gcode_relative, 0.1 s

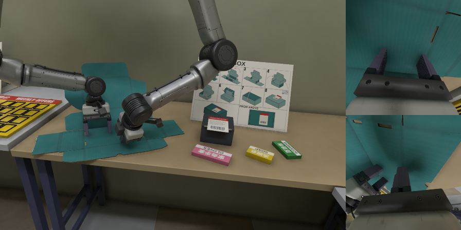R -56 -68 32, 45 25 -86, -78 -35 -51, 0. L 35 42 18, -18 -4 -98, -21 98 0, 72. Base. Camera -771 -123 457, 90 -14 -42, -13 -99 5

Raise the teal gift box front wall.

T1 G91 G1 X-11.6 Y-2.8 Z0.9 A-2.1 B4.4 C-3.1 S0.0
